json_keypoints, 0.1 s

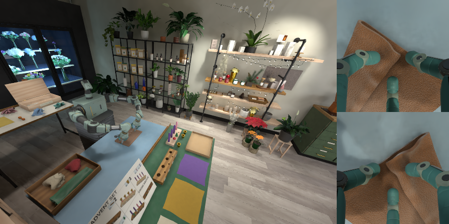R 514 -92 32, -36 -2 -93, -51 84 18, 41, tips 0 -29 147, 24 14 147, -25 15 147. L 506 141 32, -35 -2 -94, 43 88 -18, 41, tips 0 29 146, 24 -15 147, -25 -15 147. Base. Camera 1324 -837 1039, -31 80 -51, 91 40 6
{"right": {"points": [557.4, -89.3, 144.3, 529.9, -117.4, 26.9, 498.9, -65.7, 37.8], "thumb": [0.0, -28.8, 146.8], "index": [24.5, 14.2, 146.8], "middle": [-24.8, 14.7, 147.2]}, "left": {"points": [548.6, 143.2, 144.4, 519.4, 168.2, 26.6, 492.8, 114.1, 37.7], "thumb": [0.0, 28.6, 146.4], "index": [24.5, -14.6, 146.6], "middle": [-24.7, -14.7, 146.9]}, "base": [0.0, 0.0, 0.000]}

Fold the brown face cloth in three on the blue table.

{"right": {"points": [557.6, -89.0, 149.8, 539.9, -116.7, 30.3, 507.8, -64.6, 39.0], "thumb": [0.0, -28.2, 146.8], "index": [24.2, 14.1, 147.0], "middle": [-24.3, 14.3, 147.2]}, "left": {"points": [548.6, 143.3, 149.2, 529.2, 169.1, 29.6, 501.6, 114.6, 38.3], "thumb": [0.0, 28.0, 146.4], "index": [25.0, -14.2, 146.6], "middle": [-25.2, -14.2, 146.9]}}
